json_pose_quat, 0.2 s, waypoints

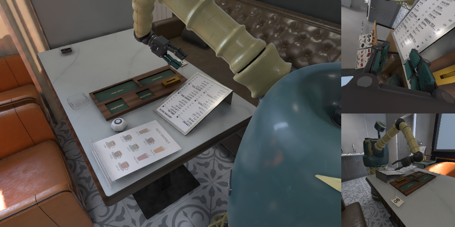R 463 -649 174, -87 26 -42, 41 -8 -91, 48. Base. Camera 264 326 718, 19 -72 -67, -97 -23 -2
{"arm": {"position": [0.463, -0.649, 0.174], "rotation": [0.438, -0.665, -0.517, 0.313], "gripper": 0.048}, "base": [0.000, 0.000, 0.000]}

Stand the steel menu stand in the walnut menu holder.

{"arm": {"position": [0.462, -0.658, 0.154], "rotation": [0.444, -0.694, -0.397, 0.404]}}
